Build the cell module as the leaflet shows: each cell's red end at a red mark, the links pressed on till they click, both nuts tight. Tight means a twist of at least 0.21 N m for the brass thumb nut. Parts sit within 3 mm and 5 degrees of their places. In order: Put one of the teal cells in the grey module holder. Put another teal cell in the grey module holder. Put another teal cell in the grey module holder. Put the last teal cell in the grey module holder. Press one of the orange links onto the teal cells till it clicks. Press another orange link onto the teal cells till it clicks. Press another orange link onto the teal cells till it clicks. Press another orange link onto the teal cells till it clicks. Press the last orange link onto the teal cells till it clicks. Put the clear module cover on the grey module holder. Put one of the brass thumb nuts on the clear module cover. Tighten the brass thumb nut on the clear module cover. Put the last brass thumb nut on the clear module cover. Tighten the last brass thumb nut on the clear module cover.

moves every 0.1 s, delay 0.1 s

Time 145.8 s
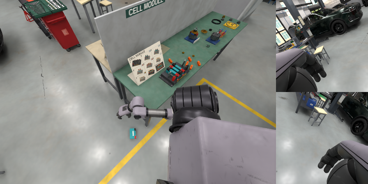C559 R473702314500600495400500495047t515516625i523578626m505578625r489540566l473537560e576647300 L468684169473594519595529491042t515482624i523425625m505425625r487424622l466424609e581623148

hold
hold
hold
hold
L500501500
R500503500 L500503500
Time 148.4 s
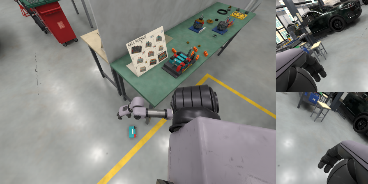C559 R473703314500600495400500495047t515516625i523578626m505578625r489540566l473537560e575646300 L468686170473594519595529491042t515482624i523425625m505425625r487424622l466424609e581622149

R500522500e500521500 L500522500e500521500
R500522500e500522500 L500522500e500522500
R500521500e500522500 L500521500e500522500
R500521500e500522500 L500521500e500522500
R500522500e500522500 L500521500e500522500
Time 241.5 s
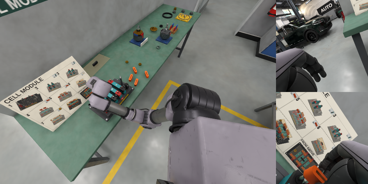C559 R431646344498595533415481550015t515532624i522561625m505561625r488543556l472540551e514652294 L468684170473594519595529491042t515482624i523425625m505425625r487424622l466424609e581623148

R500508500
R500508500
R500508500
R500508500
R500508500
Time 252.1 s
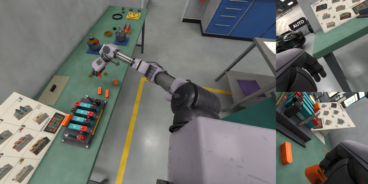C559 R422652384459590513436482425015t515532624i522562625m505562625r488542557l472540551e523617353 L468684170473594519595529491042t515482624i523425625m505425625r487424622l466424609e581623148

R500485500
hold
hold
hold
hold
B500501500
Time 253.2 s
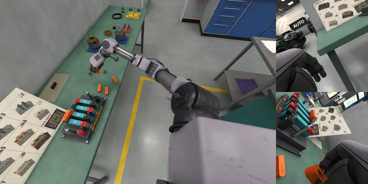C559 R422644384459590513436482425015t515532624i522562625m505562625r488543556l472540551e523615358 L468684170473594519595529491042t515482624i523425625m505425625r487424622l466424609e580623150

B474553500
B474552500
B477547500
B482537500
B488525500
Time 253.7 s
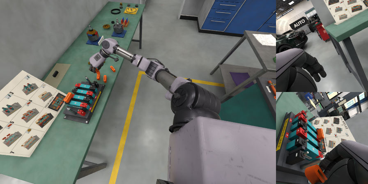C559 R422645384459590513436481425015t515532624i522562625m505562625r488543556l472540551e523614358 L468684169473595519595529491042t515482624i523425625m505425625r487424622l466424609e580623151

B495511500
hold
hold
hold
hold
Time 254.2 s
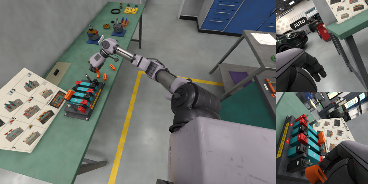C559 R422644384459590513436482425015t515532624i522562625m505562625r488543556l472540551e523615355 L468684170473594519595529491042t515482624i523425625m505425625r487424622l466424609e581623147

hold
hold
hold
hold
R499490499500501500500
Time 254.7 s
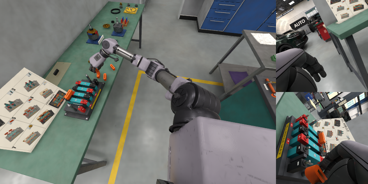C559 R422645384459590513436482425015t515532624i522562625m505562625r488543556l472540551e523615355 L468684170473594519595529491042t515482624i523425625m505425625r487424622l466424609e581623148

R496479497500503500500
R489475493500508500500
R482479488500514499500
R478488484501517499500
R476496482501518500500
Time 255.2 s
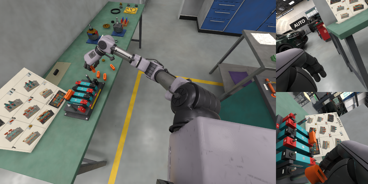C559 R417635381462591519426482436015t515532624i522562625m505562625r488543556l472540551e522615355 L468684170473594519595529491042t515482624i523425625m505425625r487424622l466424609e581623148

R476502483500518500500
R476504484500518499500
R476505483501518499500
R476506483501518500500
R476507483501519499500
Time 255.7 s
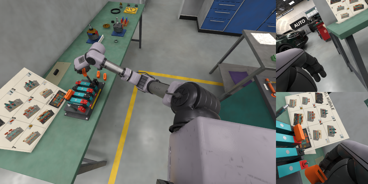C559 R405637372471591530409483463015t514532624i522562625m505562625r488543556l472540551e509627341 L468684170473594519595529491042t515482624i523425625m505425625r487424622l466424609e581623148

R476507484501519499500
R475507483501519499500
R476508483501518499500
R477509484500517499500
R479511485500516499500
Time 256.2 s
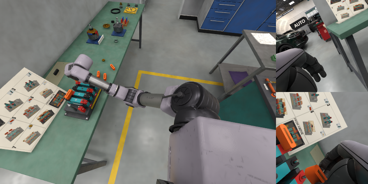C559 R393640364484591538401485496015t514532624i522562625m505562625r488543556l472540551e492633320 L468684170473594519595529491042t515482624i523425625m505425625r487424622l466424609e581623148

R483513489501512499500
R489514492501508499500
R495510496501504499500
hold
hold
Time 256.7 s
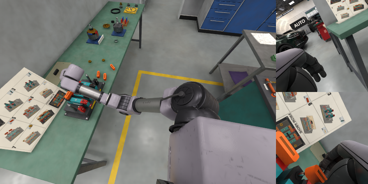C559 R387646360491591540402486512015t514532624i522562625m505562625r488543556l472540551e483632308 L468684169473594519595529491042t515482624i523425625m505425625r487424622l466424609e581623148

hold
R500501500
hold
R500504500500501500500
R500507500
R500509500
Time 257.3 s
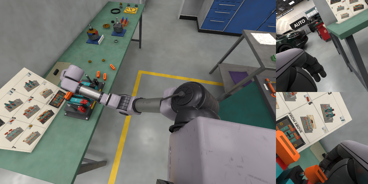C559 R387647360492591540402486512015t514532624i522562625m505562625r488543556l472540551e483632308 L468684170473594519595529491042t515482624i523425625m505425625r487424622l466424609e581623148

R500508500
R500508500
R500508500
R500509500499500499500
R500509500
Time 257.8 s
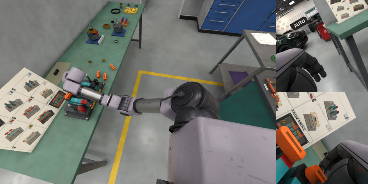C559 R387651360492591540402486513015t515532624i522562625m505562625r488543556l472540551e484633307 L468684170473594519595529491042t515482624i523425625m505425625r487424622l466424609e581623148

R500508500
R501507499
hold
hold
R501501500
R501498500t504526489i499486495m500487494
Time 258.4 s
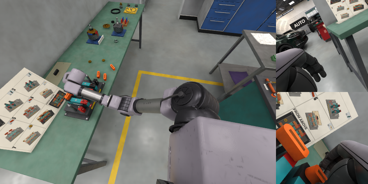C559 R387653360492591540402486513014t514532624i522562625m505562625r488543556l472540551e485633307 L468684170473594519595529491042t515482624i523425625m505425625r487424622l466424609e581623148

R501497500
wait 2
R500499499t502513496i499493498m500493497
R500500499t499500500i500499500m500499500
Rt500499500i500501500m500501500
hold
R501500500t500500499i500501500m500501500
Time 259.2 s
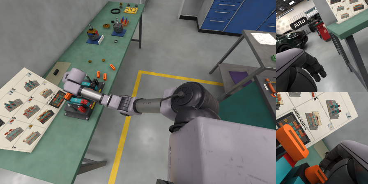C559 R387652360492592540402486513018t514531624i522563625m505563625r488543556l472540551e484633307 L468684170473594519595529491042t515482624i523425625m505425625r487424622l466424609e581623148

R500497500i500501500m500501500
R501489500t500495500i500505500m500505500
R502479502500500501500t500493501i501508500m500507500r500498505l500499504
R507470507497498504500t501494501i501506500m500505500r500499505
R514467514495496508500i500502500r500499505l500499504
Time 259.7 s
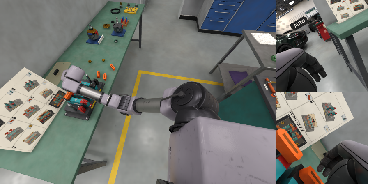C559 R387647360491592539402485512030t514525624i523570625m505570625r488541559l472540553e484632308 L468684169473594519595529491042t515482624i523425625m505425625r487424622l466424609e581623148

R523474522493494511500i500499500r500499505l500499504
R531485528493492512500r500499505l500499504
R536496532494491508500l500499504
R538504534496491504500l500499502
R537510535497492502500
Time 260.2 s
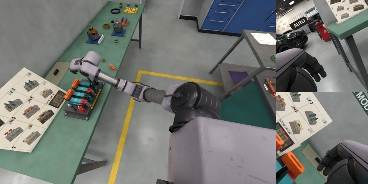C559 R401638373472592527404471502032t515524624i523570625m505571625r489540566l473538559e502634328 L468684170474594519595529491042t515482624i523425625m505425625r487424622l466424609e581623147

R537514535497493500500
R536517534495493498500
R534521534492492497500
R530527532488493496500
R526533527486494496500
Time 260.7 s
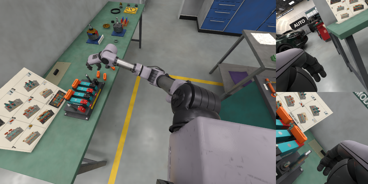C559 R419647390472595515404473492032t515523624i523570625m505571625r489540566l473538559e526623350 L468684170473594519595529491042t515482624i523425625m505425625r487424622l466424609e581623147

R518536518488495498500
R512537512491496499500
R505532505
R502523502498500499500
R500512500
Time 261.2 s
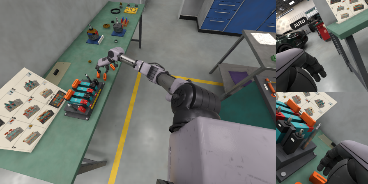C559 R427664397474597497404474489032t515523624i523570625m505571625r489540566l473538559e525619353 L468684170473594519595529491042t515482624i523425625m505425625r487424622l466424609e581623148

R500504500500500500500
hold
hold
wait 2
R500500501
R500500502
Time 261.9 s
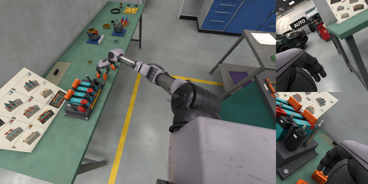C559 R427666397474597497404474490032t515523624i523570625m505571625r489540566l473538559e524620352 L468684170473594519595529491042t515482624i523425625m505425625r487424622l466424609e581623148

hold
hold
hold
R500508499
R500516499
R500519499
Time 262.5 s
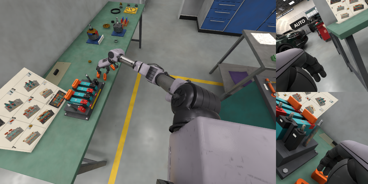C559 R427667397474597497404474490032t515523624i523570625m505571625r489540566l473538559e524621351 L468684170473594519595529491042t515482624i523425625m505425625r487424622l466424609e581623148

R500515500
R500513500
R500512500t500502500i500498500m500498500
R500511500t500505500i500495500m500495500
R500510500t500509500i499492500m500491500
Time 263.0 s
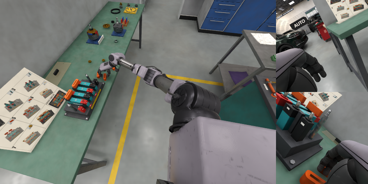C559 R427676397474597497404474490031t515524624i523570625m505570625r489540566l473538559e521623349 L468684170473594519595529491042t515482624i523425625m505425625r487424622l466424609e581623148

Rt500505500i500495500m500495500
Rt500504500i500495500m500495500
R500500500t500504499i500497499m500497499
Rt502516494i499492497m500492496r500500498l500500498
Rt503527489i499487495m500487494r500500497
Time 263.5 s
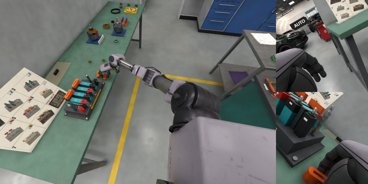C559 R427678397474597497404474490018t515530625i522563626m505563626r489540566l473538559e519623348 L468684170473594519595529491042t515482624i523425625m505425625r487424622l466424609e581623148

Rt503530487i499486495m500487494l500500497
Rt503529488i499486495m500487494r500500497
Rr500500497l500500498
R500498500l500500498
R500495500r500500497l500500498
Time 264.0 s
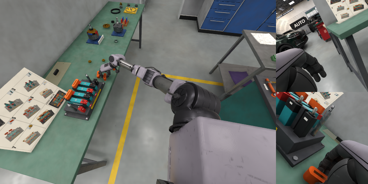C559 R427678397474597497404474490015t515532624i522562625m505562625r489540561l473538556e519623348 L468684170473594519595529491042t515482624i523425625m505425625r487424622l466424609e581623148

R500489500
R500485501r500501497l500501498
R500482501
R500483500
R500490500r500501499l500501498
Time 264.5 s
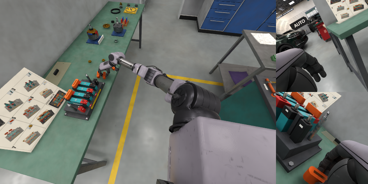C559 R427672397474597497404474490015t515532624i522562625m505562625r488541557l473538553e522622350 L468684170473594519595529491042t515482624i523425625m505425625r487424622l466424609e581623148

hold
R500499500
hold
R500498500
R500489500
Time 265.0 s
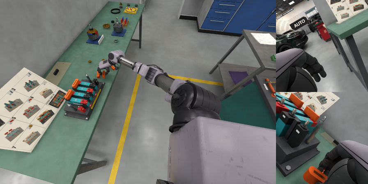C559 R427670397474597497404474490015t515532624i522562625m505562625r488542556l472539551e523621351 L468684170473594519595529491042t515482624i523425625m505425625r487424622l466424609e581623148

R500477500
R500464499
R499456495
R495454483500502499500
R492460470500503499500
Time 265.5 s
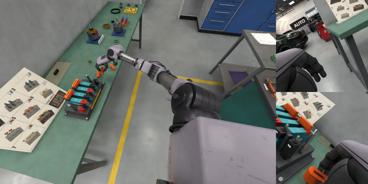C559 R426656396474597497404474490015t515532624i522562625m505562625r488542556l472539551e527617354 L468684170473594519595529491042t515482624i523425625m505425625r487424622l466424609e581623148

R489470458499504499500
R487480451499505499500
R486489448499506499500
R486494446500506499500
R485497446500506499500
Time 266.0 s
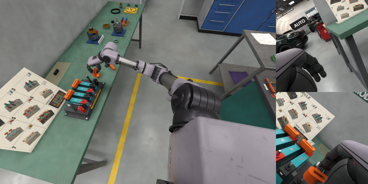C559 R421642375476597499403476498015t515532624i522562625m505562625r488542556l472539551e530621352 L468684170473594519595529491042t515482624i523425625m505425625r487424622l466424609e581623148

R485497446499506499500
R485497446499505498500
R486498447499505498500
R485499446500505498500
R486501447500506498500
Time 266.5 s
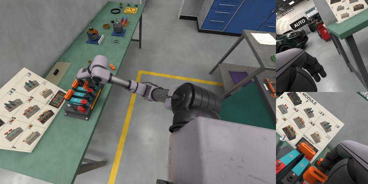C559 R414640347478598500403479509015t515532624i522562625m505562625r488542556l472539551e515640329 L468684170473595519595529491042t515482624i523425625m505425625r487424622l466424609e581623148

R486504450500505498500
R488508455500504498500
R492512469500503499500
R495514481500502499500
R498510492
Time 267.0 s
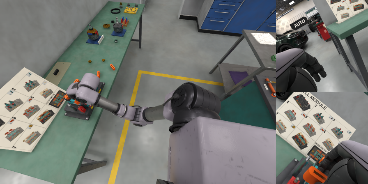C559 R407643323481598502403481517015t515532624i522562625m505562625r488542556l472539551e501647295 L468684169473595519595529491042t515482624i523425625m505425625r487424622l466424609e581623148

hold
hold
hold
R499503501
R499506501
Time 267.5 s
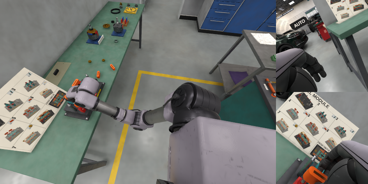C559 R407646321482598502403481518015t515532624i522562625m505562625r488542556l472539551e501648292 L468684170473594519595529491042t515482624i523425625m505425625r487424622l466424609e581623148

R500508501
R500508500500501500500
R500508500
R500508500
R500508500
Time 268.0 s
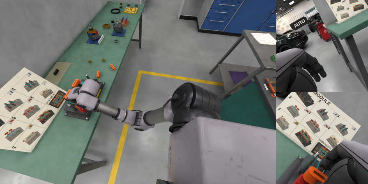C559 R407650321482598502404482519015t515532624i522562625m505562625r488542556l472539551e502648291 L468684169473594519595529491042t515482624i523425625m505425625r487424622l466424609e581623148

R500508500
R500508500
R500507500
hold
hold
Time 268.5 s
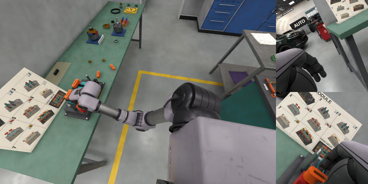C559 R407653321481598502404481519014t515532624i522562625m505562624r488542556l472539551e504649291 L468684170473594519595529491042t515482624i523425625m505425625r487424622l466424609e581623148

R500501500
R500497500
R500496500
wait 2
R500499500t502515496i499492498m500493498
R500500500t500499500i500499500m500499500
Ri500501500m500501500
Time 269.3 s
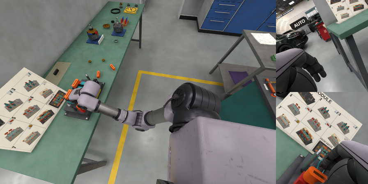C559 R407652321482598502403482519015t515532624i522562625m505562625r488542556l472539551e504649291 L468684170473594519595529491042t515482624i523425625m505425625r487424622l466424609e581623148

R500500500
R500499500t500500499i500501499m500501499
R500497501i500501500m500501500
R501488503501499501500t500496500i500505500m500505500
R501479508502499503500t500492500i501507500m500507500r500499505l500499504
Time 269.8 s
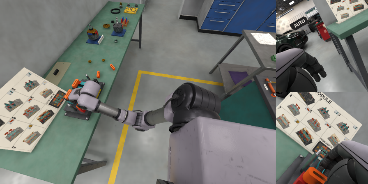C559 R406652321482598502404482519020t515530624i522564625m505564625r488542556l472539551e503649291 L468684170473594519595529491042t515482624i523425625m505425625r487424622l466424609e581623148

R502475519506498507500t500494501i500505500m500505500r500498506l500498506
R503476531509497510500r500498506l500499506
R505483540511496512500r500499505l500499504
R505490545511496513500l500500503
R504495550510495510500
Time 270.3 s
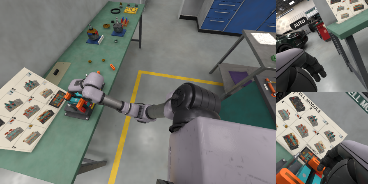C559 R407640334468594513406467511033t515523624i523570625m505570625r489540563l473538557e508648304 L468684170473594519595529491042t515482624i523425625m505425625r487424622l466424609e581623148

R504497553509495506500r500500501
R503498554509495502500
R502499554508495499500
R502500554507496497500
R503499555506496497500
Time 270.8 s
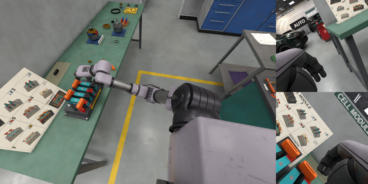C559 R409638361459588524409459496032t515523624i523570625m505570625r489540566l473538559e521639332 L468684170473594519595529491042t515482624i523425625m505425625r487424622l466424609e581623148

R502499553506496495500
R502502552506496492500
R501507552506497490500
R501515549505497490500
R501528540505497492500
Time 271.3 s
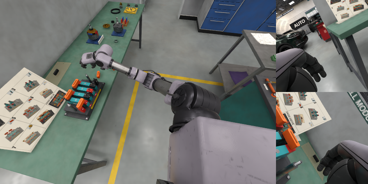C559 R410640390467589531406471485032t515523624i523570625m505570625r489540566l473538559e518626346 L468684170473594519595529491042t515482624i523425625m505425625r487424622l466424609e581623148

R501540528504498494500
R501547515
R500546505
R500538500501500499500
R500527499
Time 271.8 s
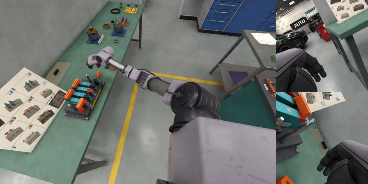C559 R411659404474590535404480481032t515523624i523570625m505570625r489540566l473538559e509624344 L468684170473594519595529491042t515482624i523425625m505425625r487424622l466424609e581623148

R500513500
hold
hold
hold
R499509499
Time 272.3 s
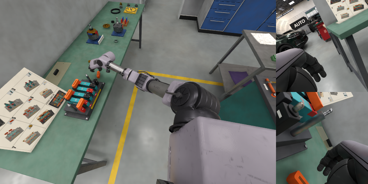C559 R411666404475590535404481481032t515523624i523570625m505570625r489540566l473538559e508625342 L468684170473594519595529491042t515482624i523425625m505425625r487424622l466424609e581623148

R500517499501501500500
R500518499
R500515500
R500513500
R500512500t500502500m500499500
